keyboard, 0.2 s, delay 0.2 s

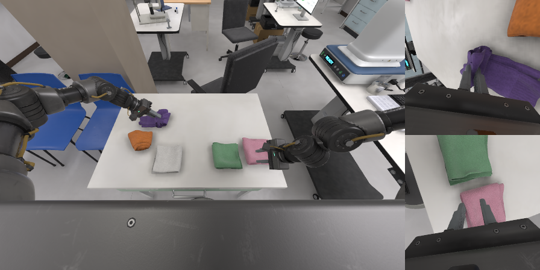R 251 553 239, -31 90 31, 0 -33 94, 34. L -250 583 489, 63 77 9, -78 62 5, 8. Base. Camera 1436, 0 85 53, 100 0 0

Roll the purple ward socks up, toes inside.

L> a4 f5 q1 l2 x4
